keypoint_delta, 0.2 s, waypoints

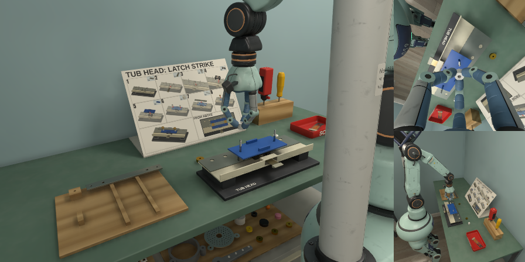R 107 260 667, -1 100 0, -48 -1 87, 12, tips 0 -14 146, 12 6 146, -13 7 146. Base. Camera 422, -2 39 92, 100 4 0

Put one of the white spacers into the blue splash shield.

R499505500496500511508500489t500508496i490496495m510495495
